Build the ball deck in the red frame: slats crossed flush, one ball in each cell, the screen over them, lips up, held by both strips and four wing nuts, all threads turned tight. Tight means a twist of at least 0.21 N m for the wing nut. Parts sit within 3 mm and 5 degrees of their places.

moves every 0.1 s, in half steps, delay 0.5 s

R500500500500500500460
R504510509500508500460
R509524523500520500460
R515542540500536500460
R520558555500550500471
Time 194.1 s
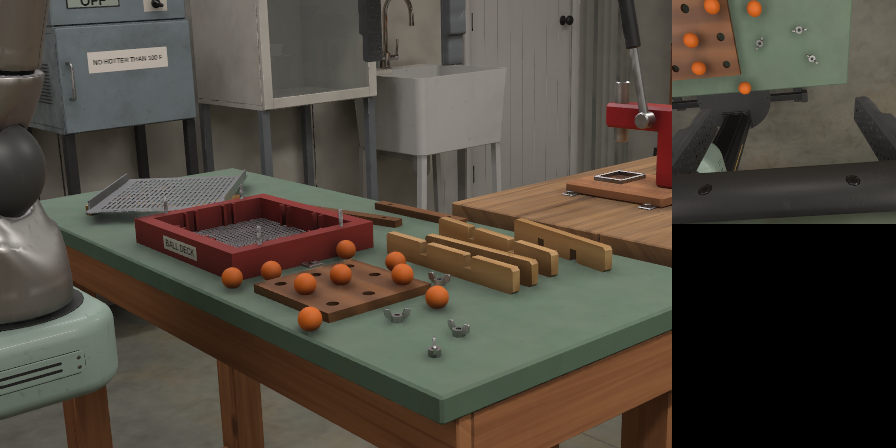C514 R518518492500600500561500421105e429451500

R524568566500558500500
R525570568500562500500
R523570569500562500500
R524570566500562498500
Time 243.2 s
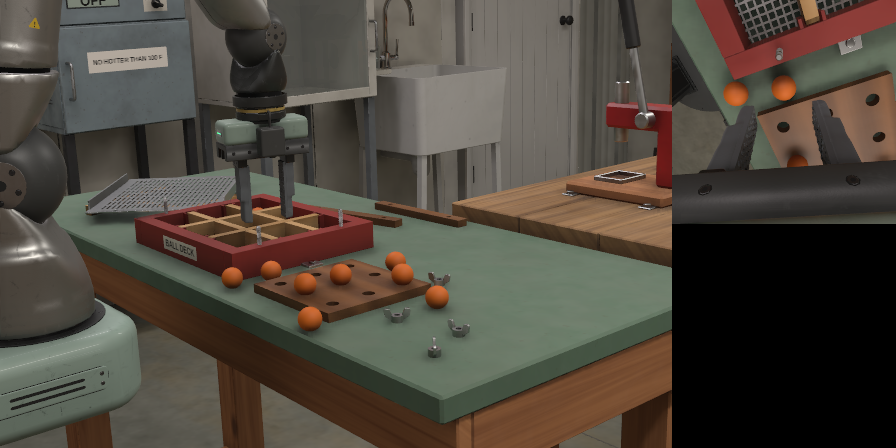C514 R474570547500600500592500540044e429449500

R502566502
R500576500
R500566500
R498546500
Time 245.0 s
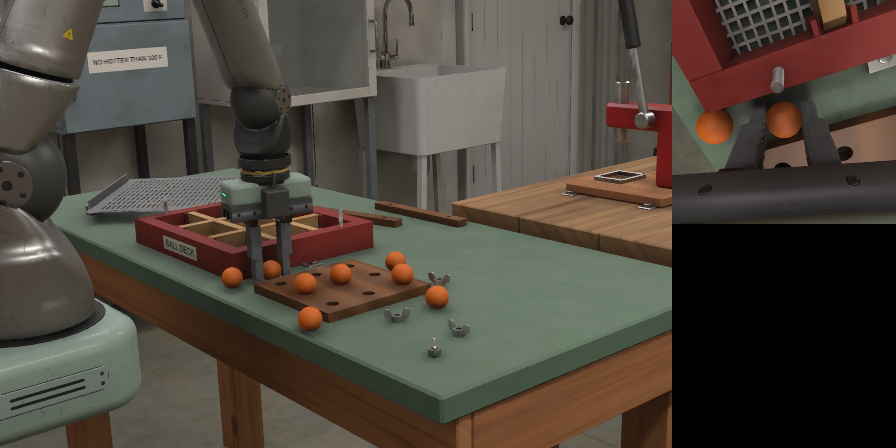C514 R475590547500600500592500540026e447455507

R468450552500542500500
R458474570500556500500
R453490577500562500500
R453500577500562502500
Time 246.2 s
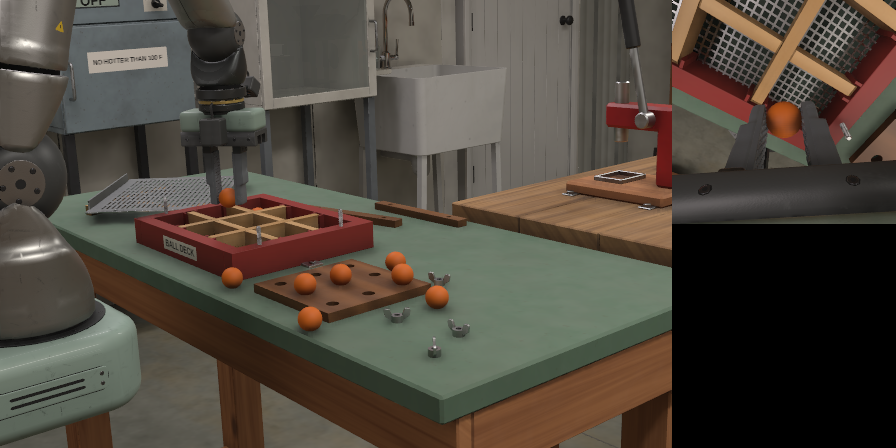C514 R458570574500600500594500465026e433452511

B500509500
B500523500
B500539500
B500550500
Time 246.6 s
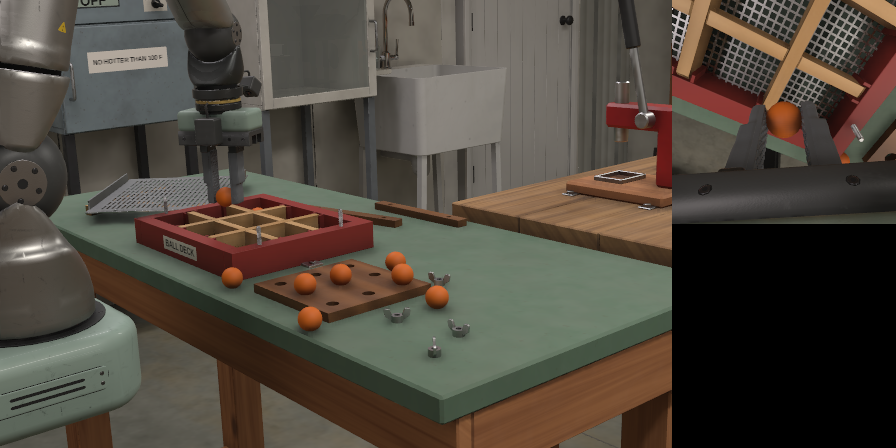C514 R458570575500600500593500464026e433452511

B500554500
B500552500
B501544500
B501531500
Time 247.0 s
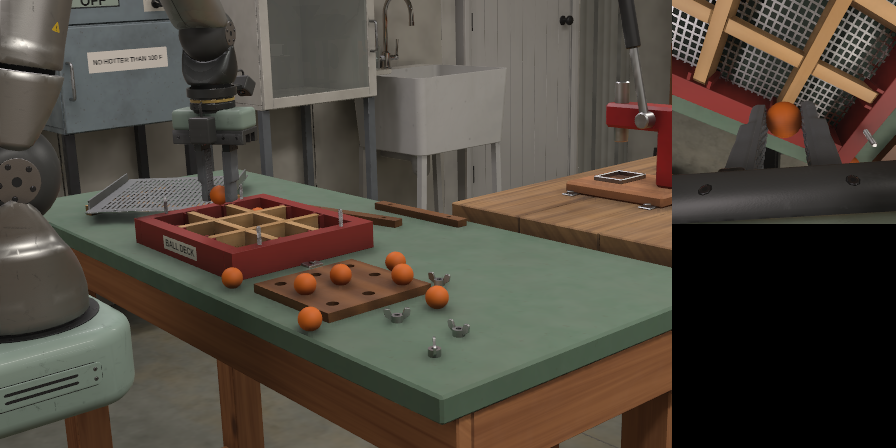C514 R452570582500600500593500464026e428452518

B500515500
hold
hold
hold
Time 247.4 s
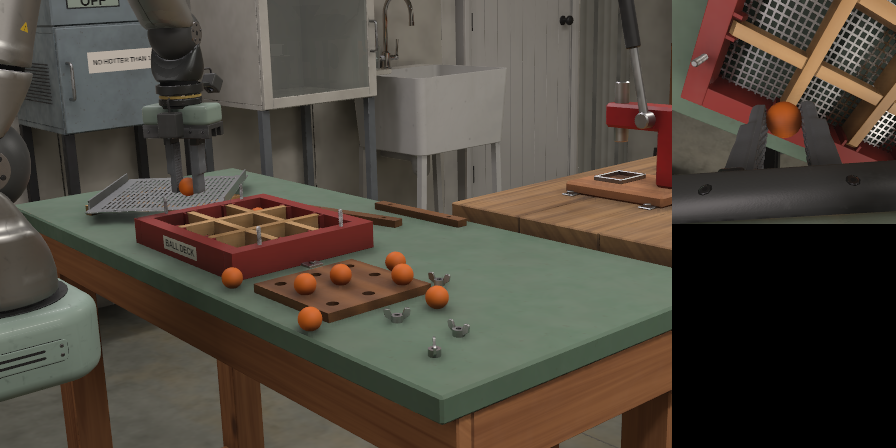C514 R438570600501600500593499464026e414452536

hold
hold
R500520500
R500544500
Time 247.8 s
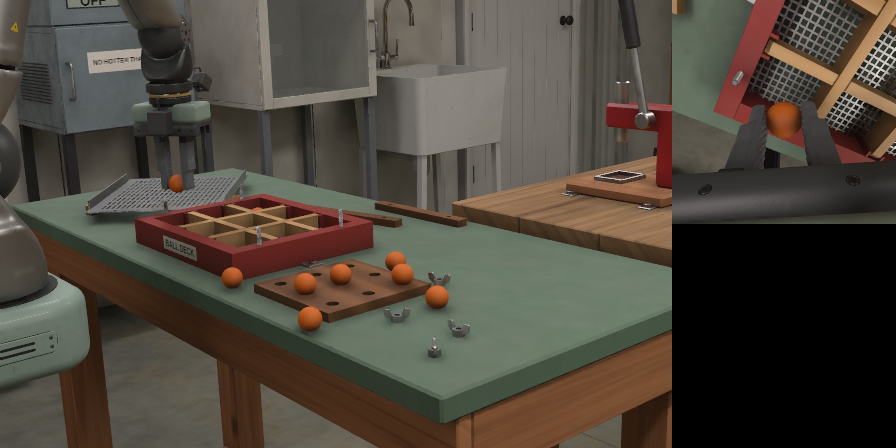C514 R437570603500600500593500464026e412452539

R500564500
R500572498
R500560500
R500542500
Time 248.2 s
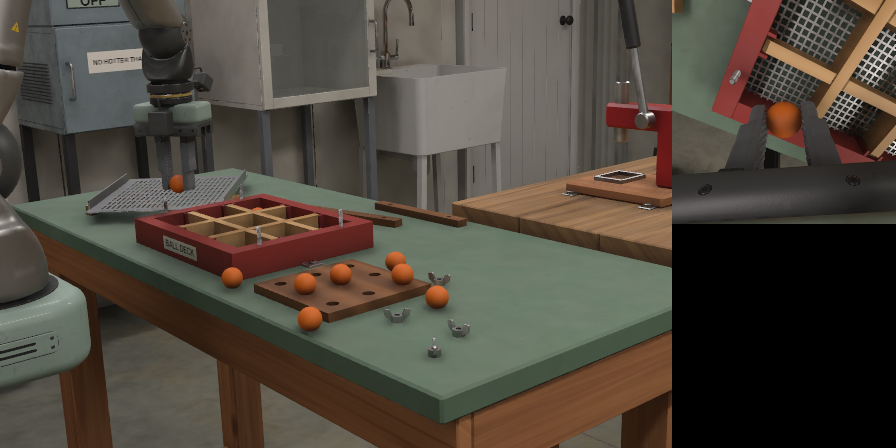C514 R436572603500600500593499464026e413452540

R500522498
R500510500500500500511
hold
hold
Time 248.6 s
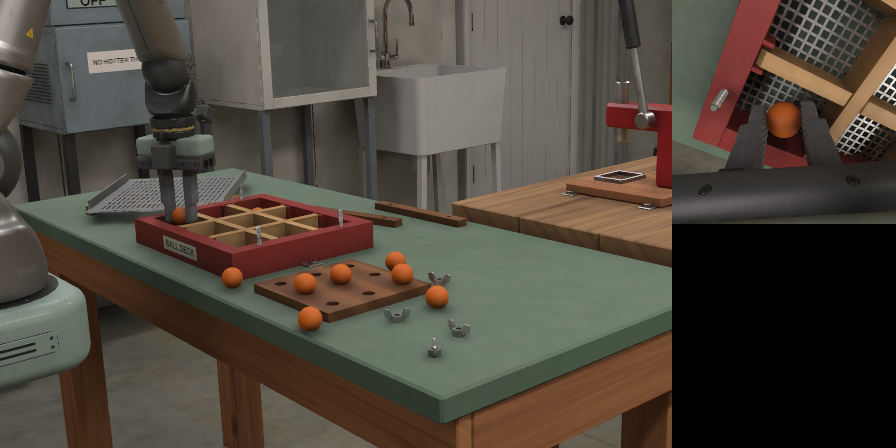C514 R437587603500600500593500464026e421457548

hold
hold
hold
R500478500
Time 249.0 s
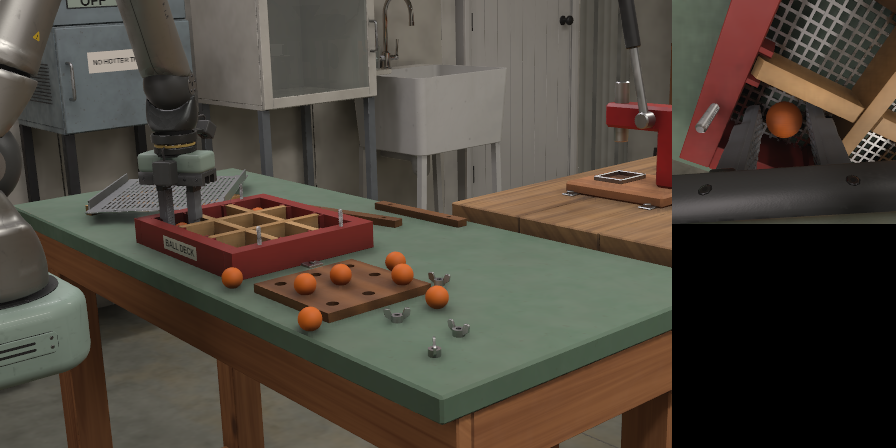C514 R436589603500600500593500464037e423458550

R502452498
R505428487500498500500
R512418471500496500507
R523438444500494500500
R534468419500490500500
R541488405500488500500
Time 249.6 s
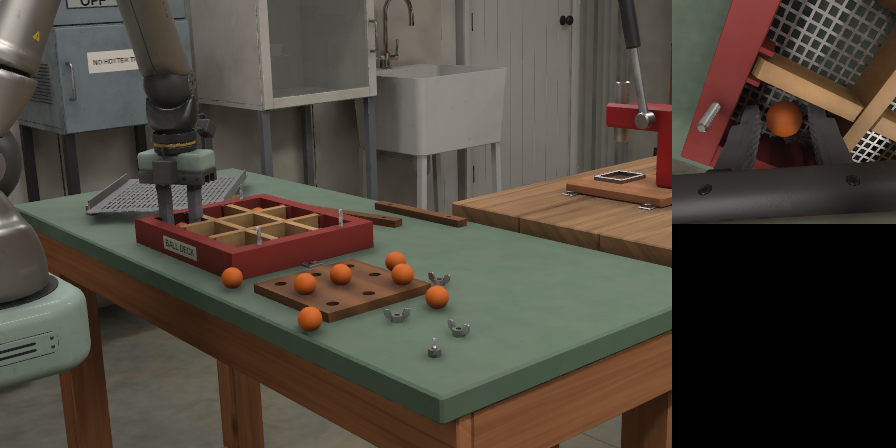C514 R437586603500600500593500464037e420456547

R540496401498488500500
R541500403498490500500
R543500403500490500500
R540500401500488500500
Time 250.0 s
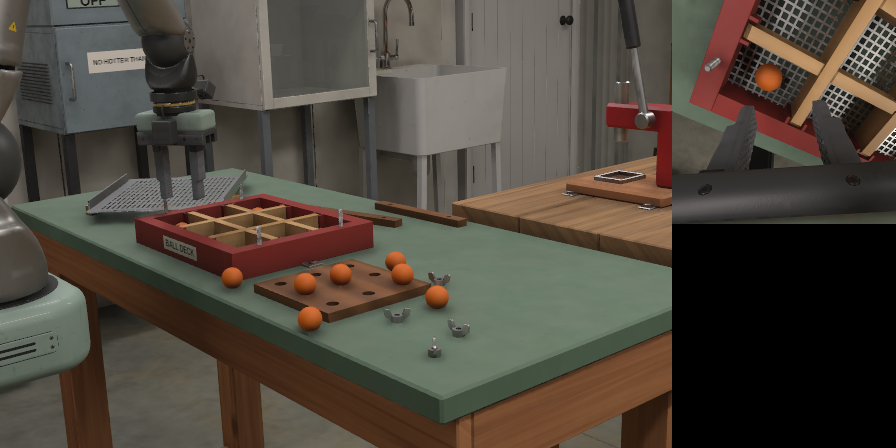C514 R442571591501600500595500468044e408450534

R540500401498488500500
R541500403498488500500
R540500410498488498500
R532500428498490498500
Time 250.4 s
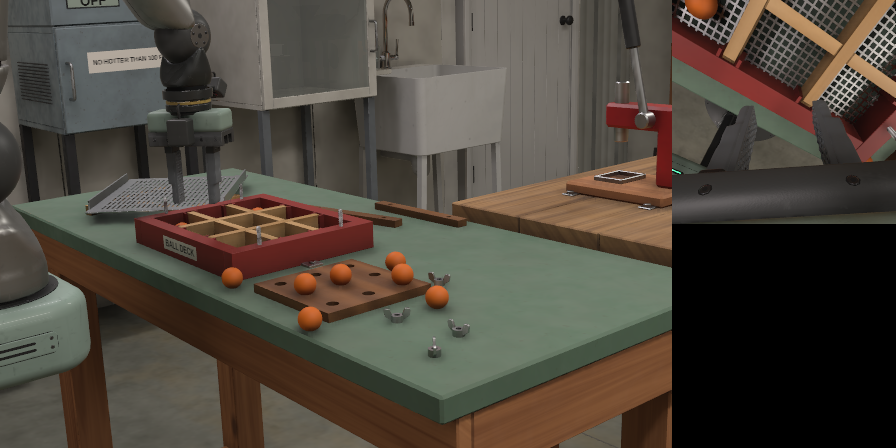C514 R451570569500600501597500476044e402448527

R520500449500494500500
R511500473
hold
hold
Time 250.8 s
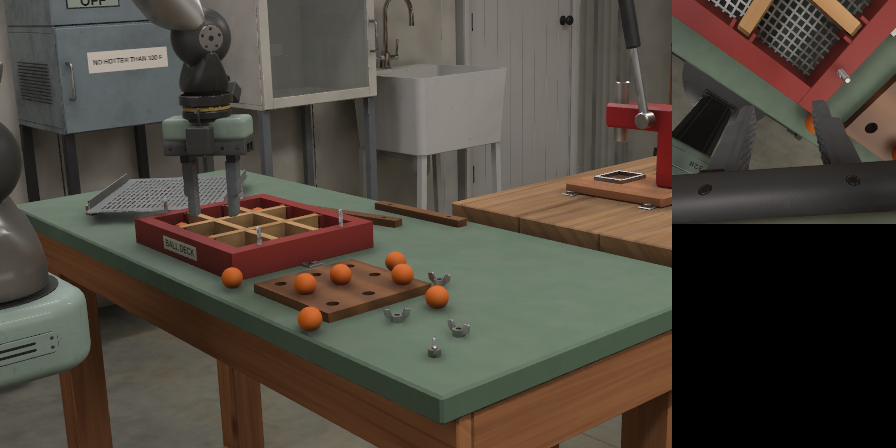C514 R459570548500600500599500485044e400448524

hold
R500520502
R500544502
R502568500
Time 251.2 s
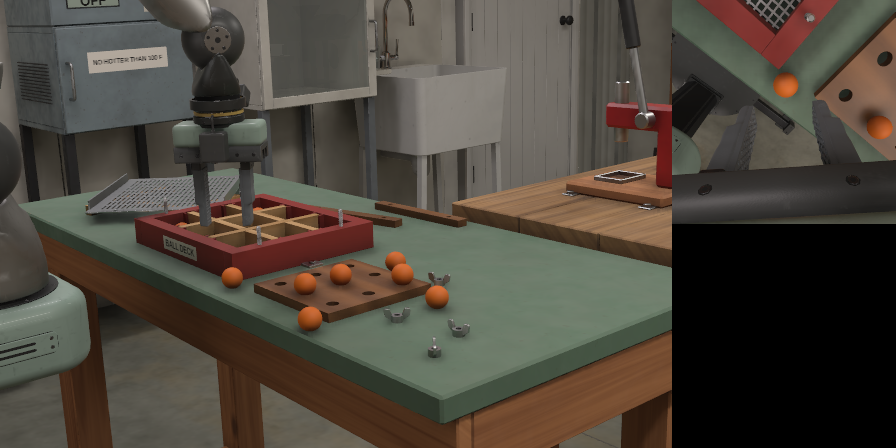C514 R462570541500600501599500488044e401448523

R500576500
R500564500
R500544500
R500524500
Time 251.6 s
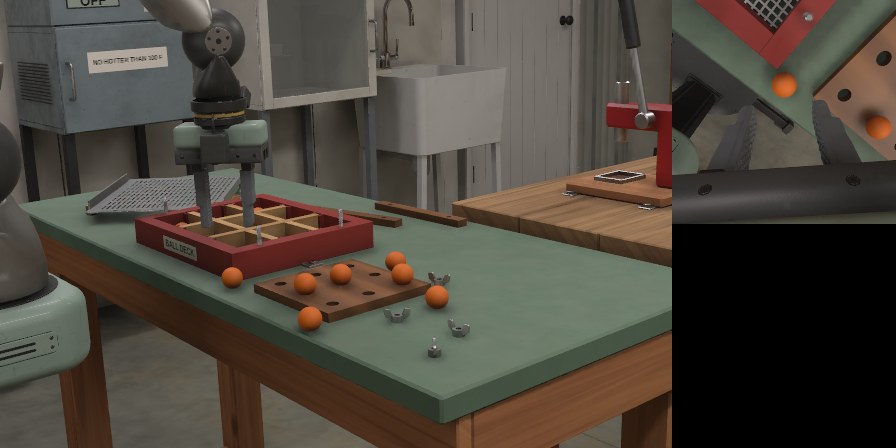C514 R462573542500600500599500488044e405449523

R500510500
R500502500
hold
R500500500498500500474
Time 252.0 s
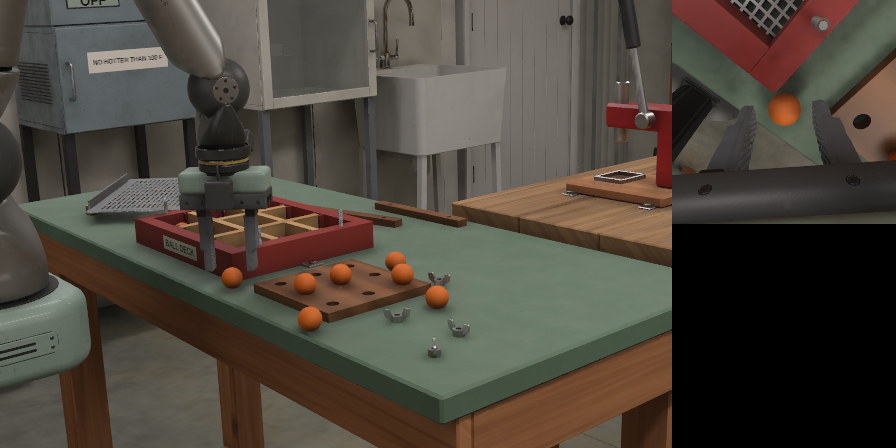C514 R462588542500600500599500488044e420452525

hold
hold
hold
hold
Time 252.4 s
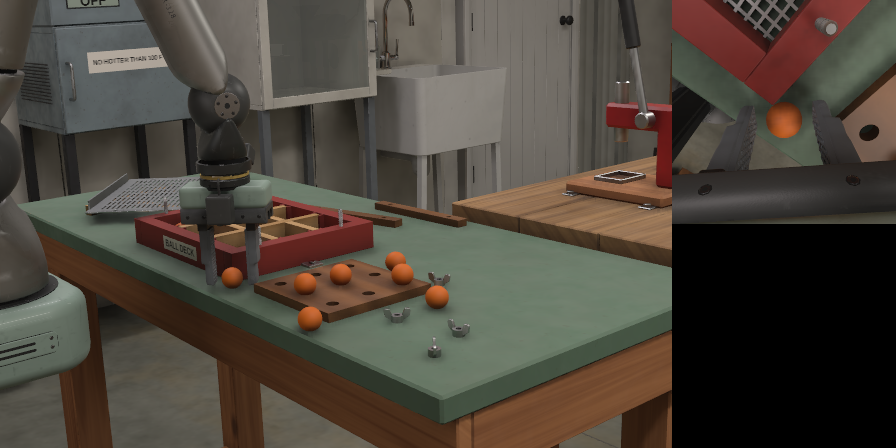C514 R462590542500600500599500488044e421452525

hold
R500478500
R498454502
R495432517
R495424536500504500500
R490436561500506500500
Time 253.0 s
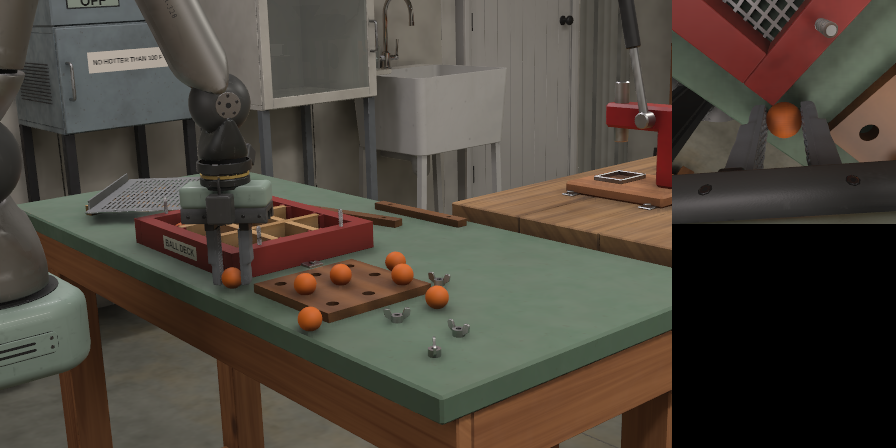C514 R462590542500600499599500488026e421453525

R487456583500508500500
R483478596500510502500
R482490598502510502500
R484498599502510500500
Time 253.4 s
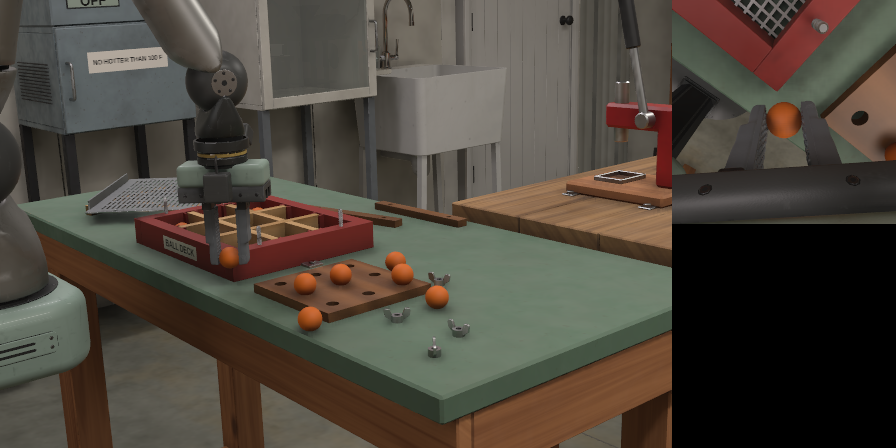C514 R462579544500600499599499488026e407449524

R484500599502510500500
R482500600500510500500
R482500600500510500500e542514532
R483504602502510500500
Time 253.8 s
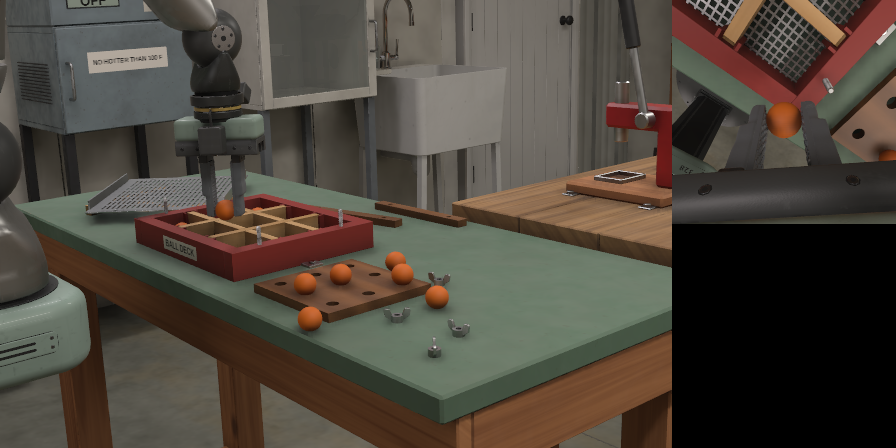C514 R459570562500600499598500481026e405449527

R484508597502510500500
R483522596500510500500
R486538587500508500500
R491558565502506500500
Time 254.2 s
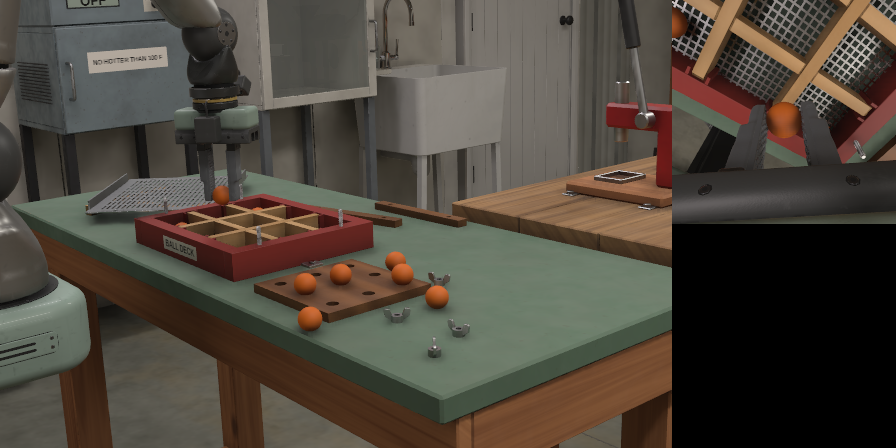C514 R455570587501600499596499472026e413451534

R494568540502504500500
R497560517
R501544504
R500524498
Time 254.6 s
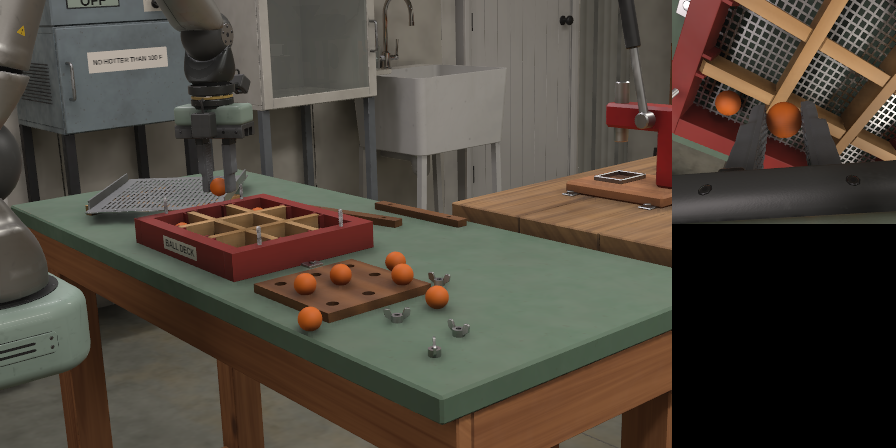C514 R452574606500600499594499466026e423457546

R500512498500500500511
hold
hold
hold
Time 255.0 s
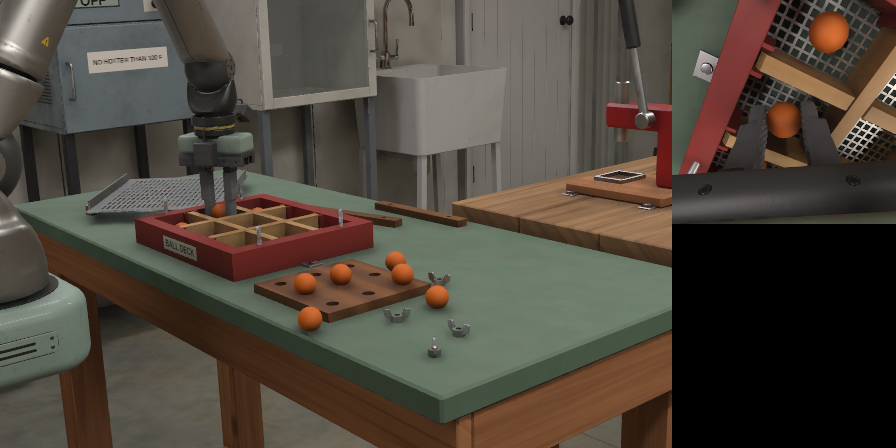C514 R451588613500600499593499464026e430463555

hold
hold
hold
hold
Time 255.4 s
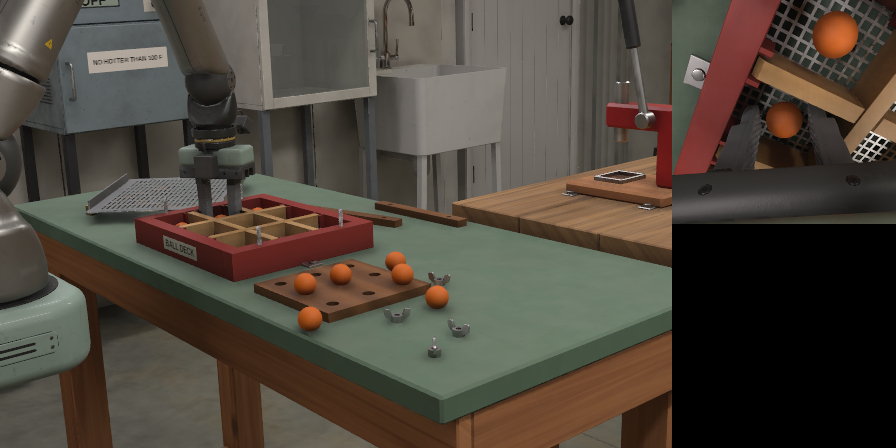C514 R450589613500600499593499464037e430464556

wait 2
R502476500
R502450498
R507426492500502500500
R517416484500502500507
R543438460500504500500
R565470439500508500500
R577492431500510502500
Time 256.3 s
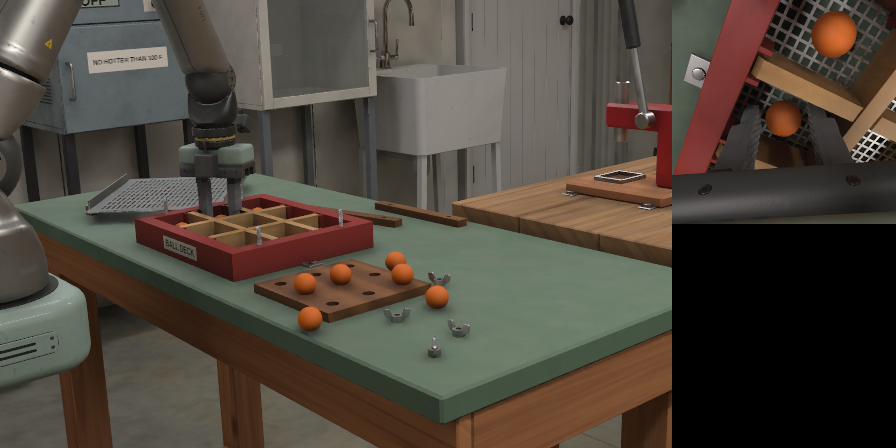C514 R451585613501600499593499464037e428461553

R578498426500510500500
R578500426500508500500
R579500428500508500500
R581500428500510500500
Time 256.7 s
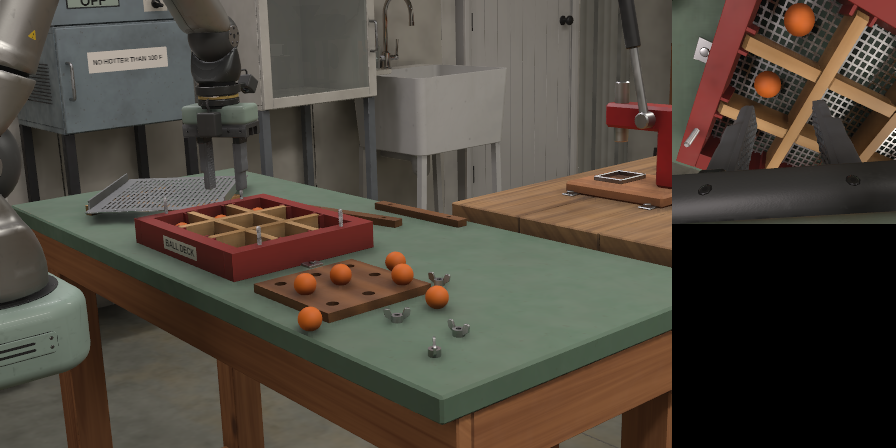C514 R459571605501600500592499460044e423456543

R578500426500510500500
R578500426498510500500
R579500428498510498500
R579500428500508498500
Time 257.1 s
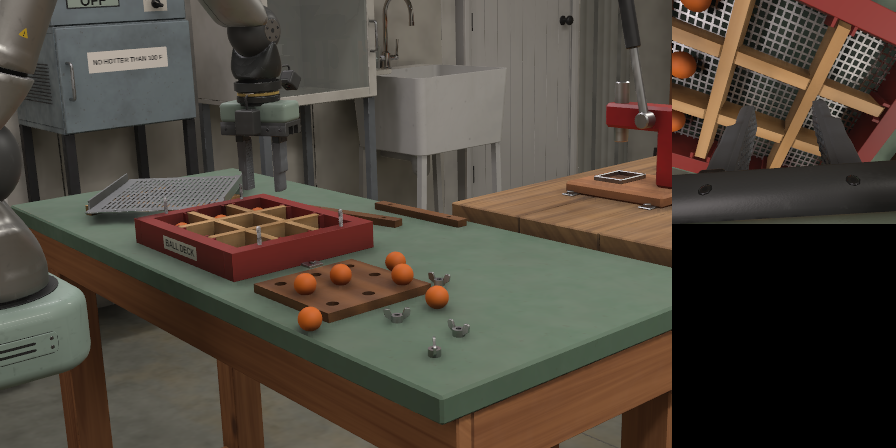C514 R474570591500600500589500455044e427456537

R576500427500508500500
R577500429500510500500e539518471
R574500433500510498500
R558500445500508500500
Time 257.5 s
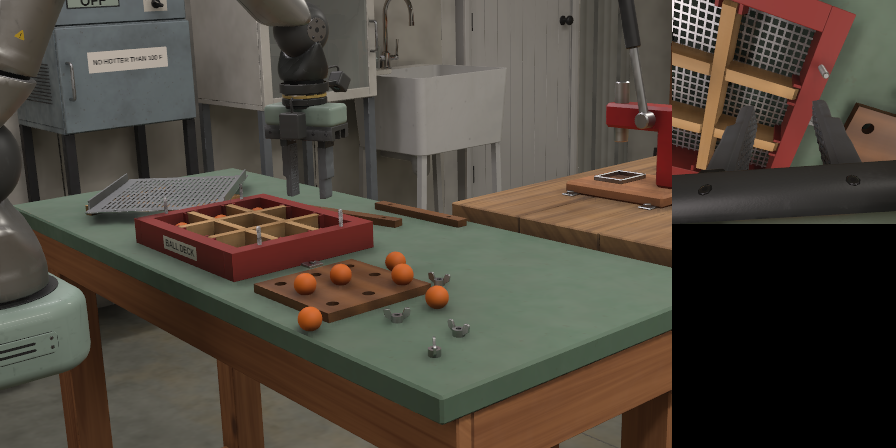C514 R494570573500600500585500448044e433458532

R541500463500504500500
R522500479
hold
hold
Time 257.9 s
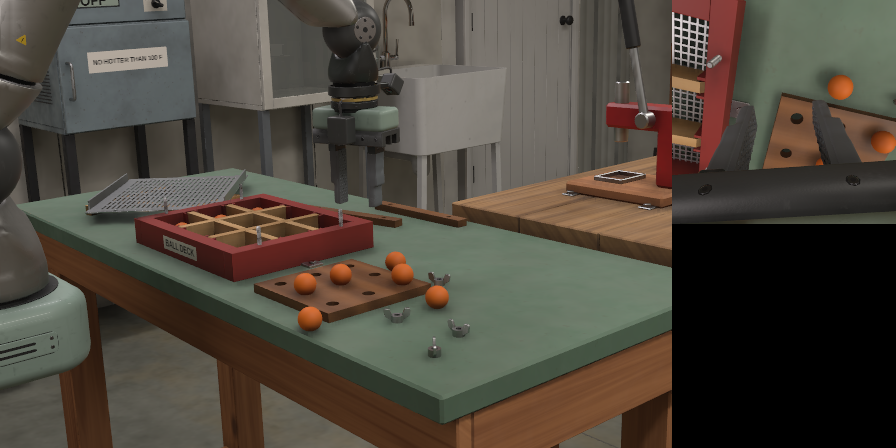C514 R509570559500600500582500443044e441462527

hold
R500520502
R500544502
R500568502
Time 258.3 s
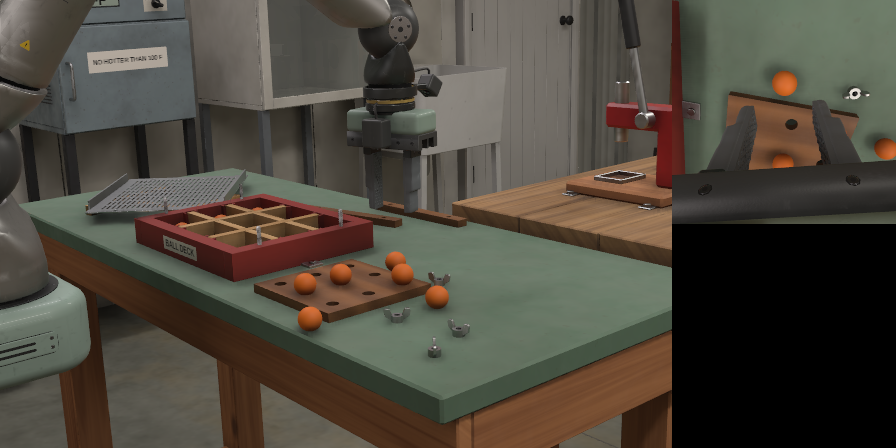C514 R516570552500600500580500440044e444464525

R498578500
R500566500
R500544500
R500524500
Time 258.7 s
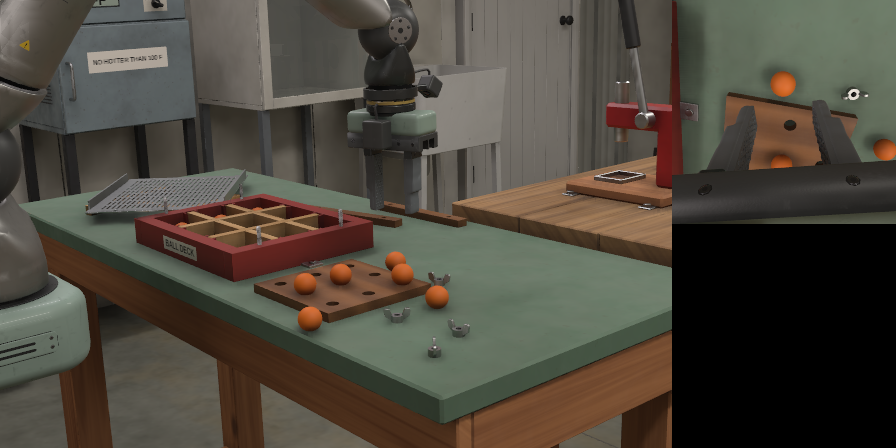C514 R516573552500600500580500440044e446465525

R500512500
R500502500
hold
R500500500500500500474
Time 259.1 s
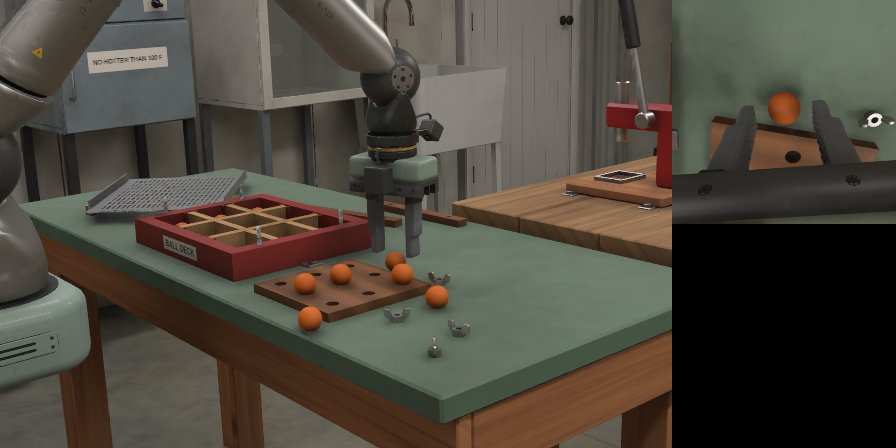C514 R516588552500600500580500440044e453471527

R500500500
hold
hold
hold
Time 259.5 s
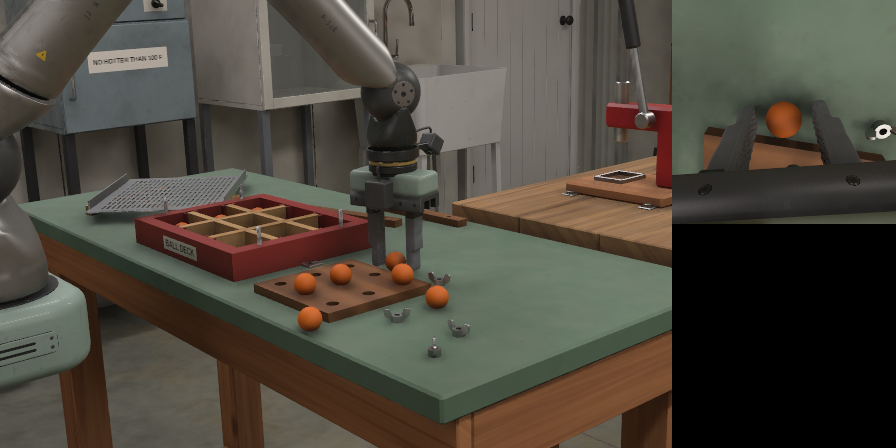C514 R516590552500600500580500440044e454471527

hold
R500476500
R497452505
R484432520
R471426539
R458436560
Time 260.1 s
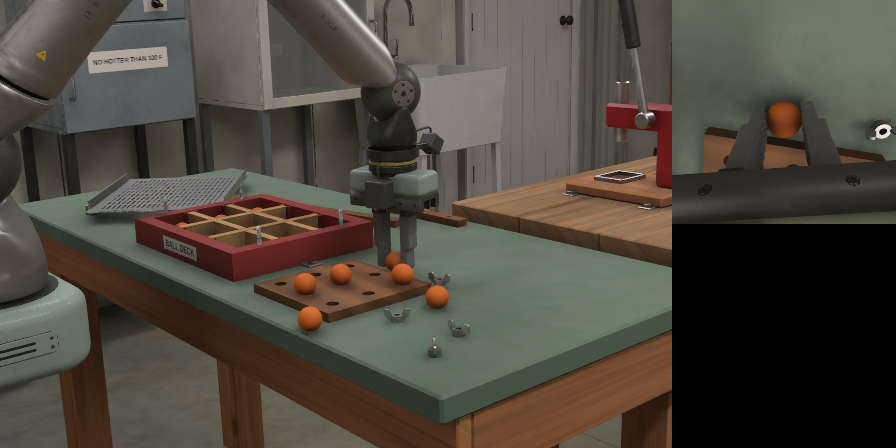C514 R516590552500600500580500440026e454471527

R448456574
R442476582
R438490585
R438498585
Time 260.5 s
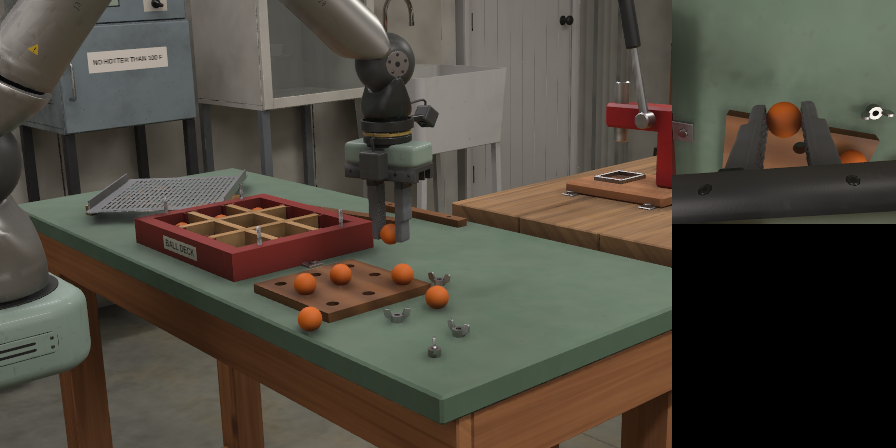C514 R513577556500600500580500440026e445465527

R440500584
R440502584
R441506586
R440518584
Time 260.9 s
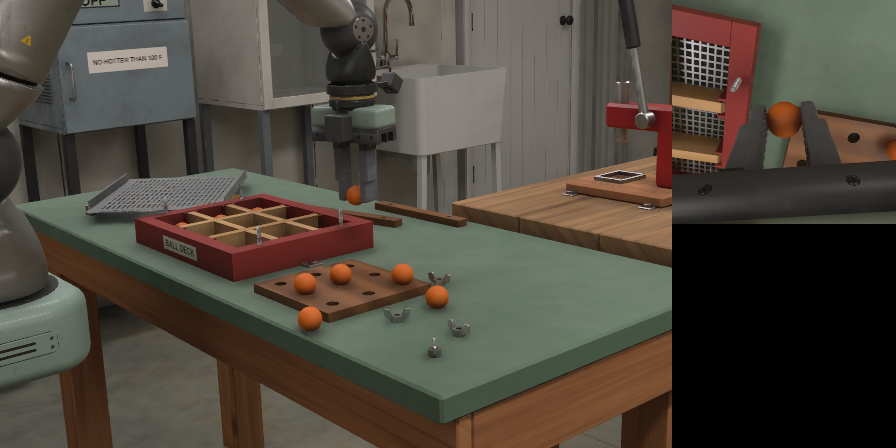C514 R501570574500600500580500440026e437461534

R445534577
R459558558e520524539
R475572536
R489564517
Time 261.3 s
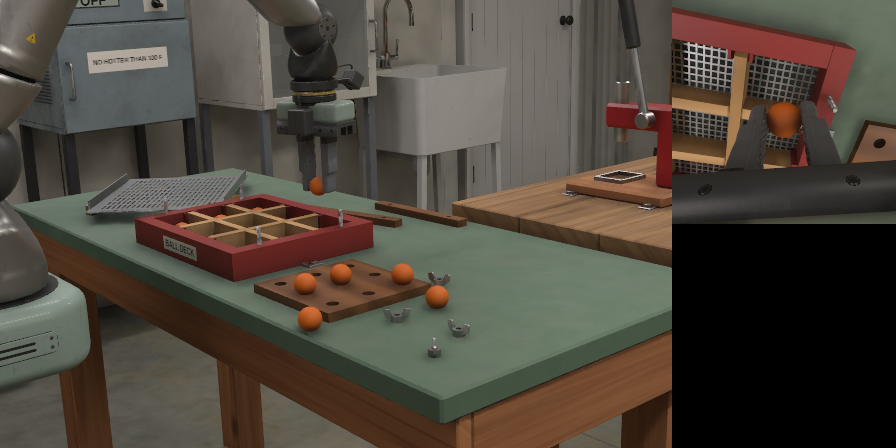C514 R487571593500600500580500440026e434460541

R495544505
R500524498
R502512498500502500511
hold
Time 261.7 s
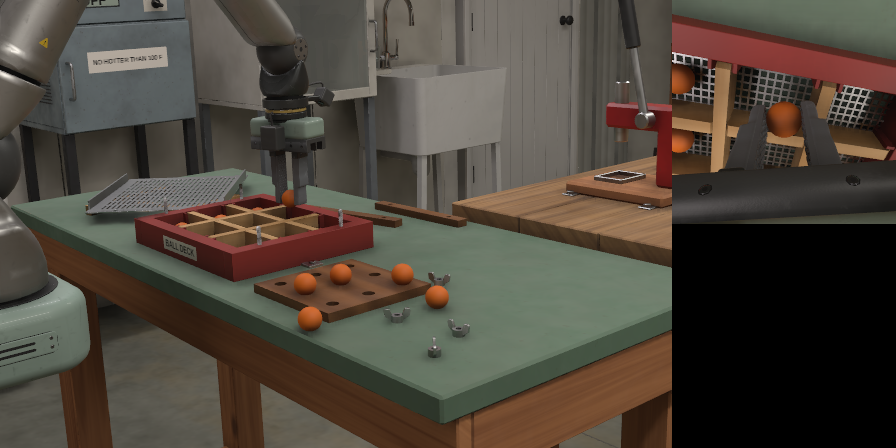C514 R478584606500600500580500440026e437465550

hold
hold
hold
hold
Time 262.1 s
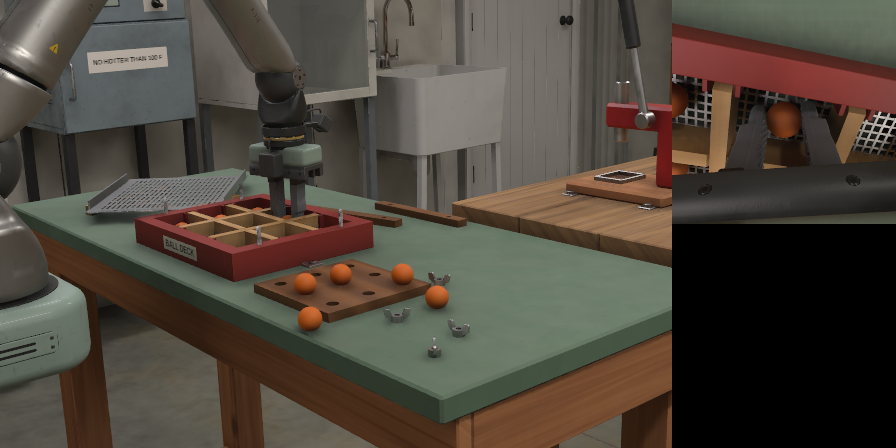C514 R478589606500600500580500440037e440468553

R498476500
R500452498
R503428487
R508420472500500500507
R514438442
R523468415
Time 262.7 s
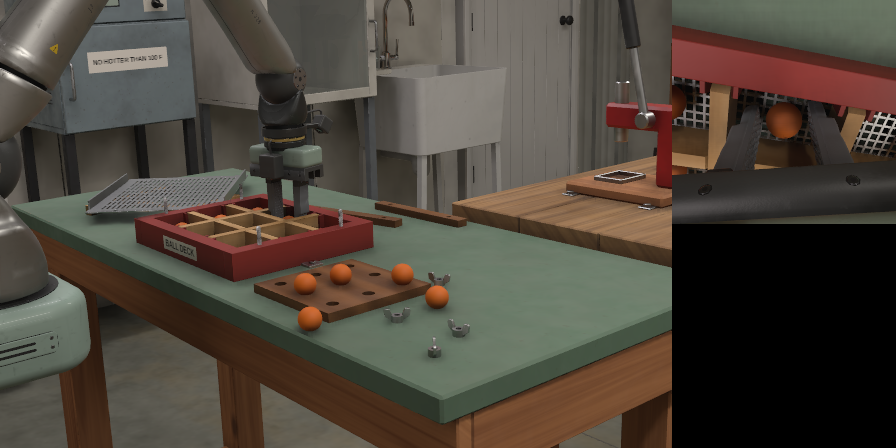C514 R478589606500600500580500440037e439467552

R528488402
R528496400
R528500400
R528500398
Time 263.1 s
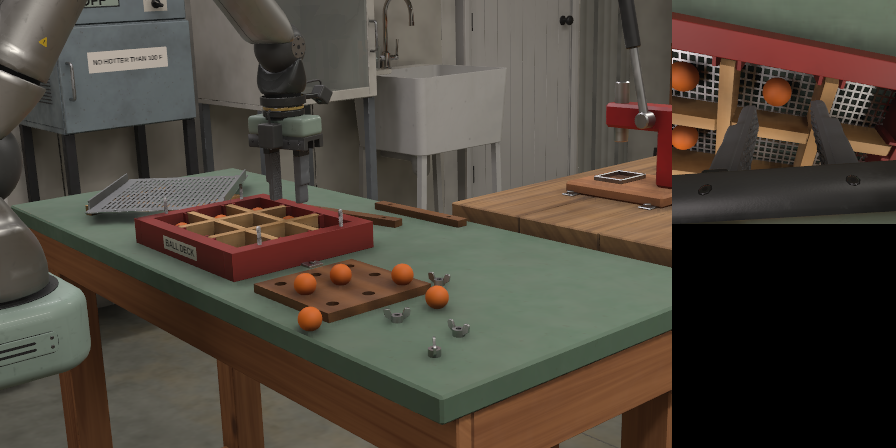C514 R479572599501600500580500440044e432460544

R528500398
R528500400
R528500400
R528500398
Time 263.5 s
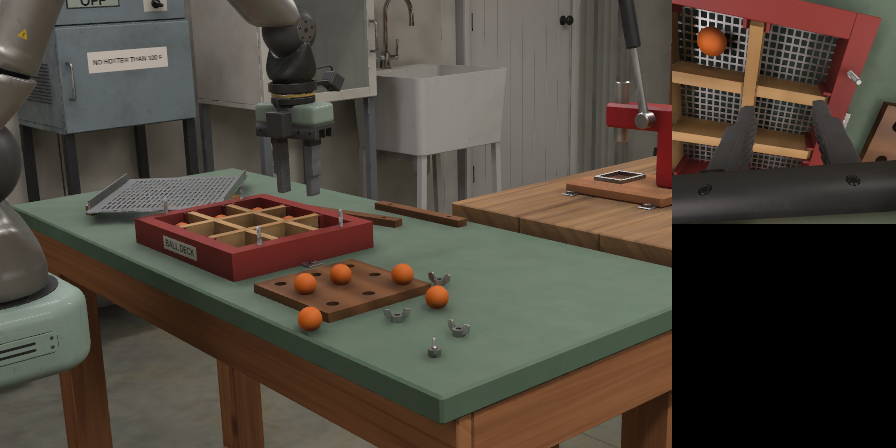C514 R486570577500600500580500440044e429456534

R526500400
R525500407
R521500426
R514500448
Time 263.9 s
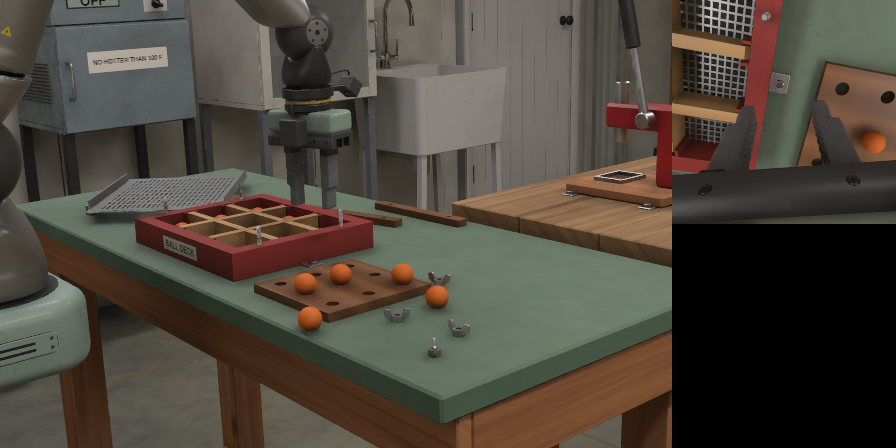C514 R491570558500600500580500440044e427455526

R507500474
R502500491
hold
hold
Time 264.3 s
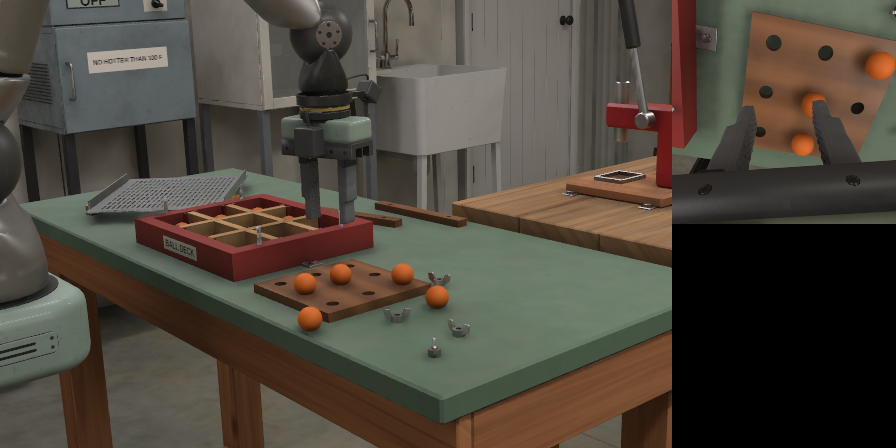C514 R496570537500600500580500440044e428455521

R500518500
R502538502
R502558502
R500566500
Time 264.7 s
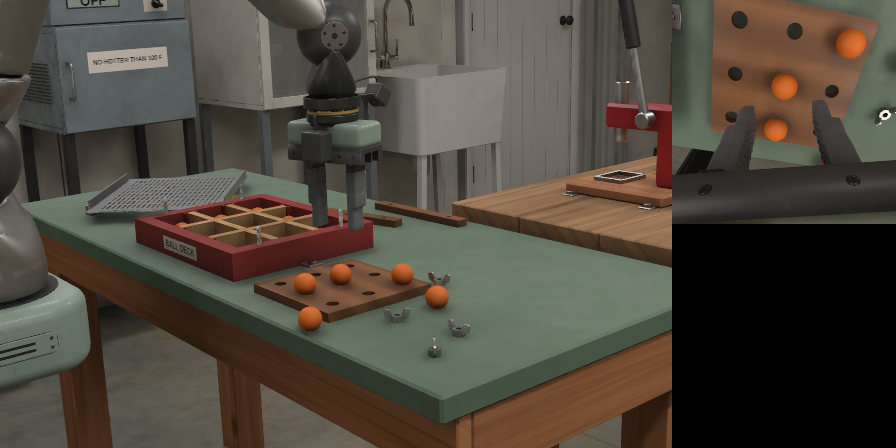C514 R498570532500600500580500440044e428455520

R500558500e538520494
R500540500
R500520498
R500508500
